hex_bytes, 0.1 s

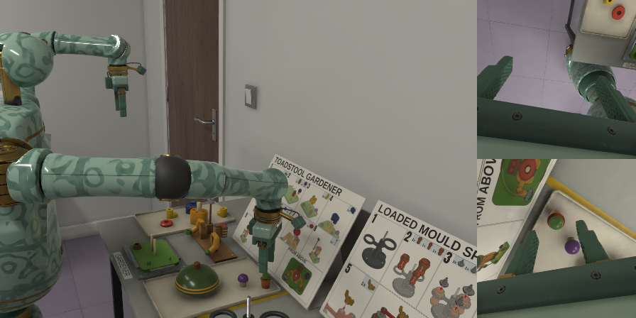R 80 579 1019, 0 100 0, -33 0 -94, 51. L -404 287 1536, 1 100 0, 37 0 -93, 110. Base. Camera 654, 0 29 96, 100 -1 0

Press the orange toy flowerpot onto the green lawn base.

8027FD84A800800800894800800800800800800000800800800
